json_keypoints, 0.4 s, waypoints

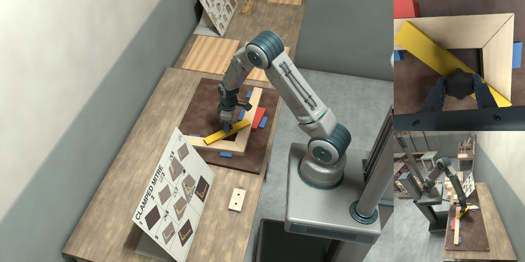R 439 -256 94, 1 0 -100, 6 100 0, 40. Base. Camera 274 906 1346, 17 -65 -74, -98 -20 -5
{"arm": {"points": [438.2, -255.8, 213.6, 437.5, -285.4, 93.5, 441.1, -226.0, 93.6]}, "base": [0.0, 0.0, 0.000]}

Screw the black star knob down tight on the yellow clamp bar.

{"arm": {"points": [440.4, -253.6, 213.4, 419.9, -268.9, 93.6, 461.2, -241.5, 93.2]}, "base": [0.0, 0.0, -0.001]}
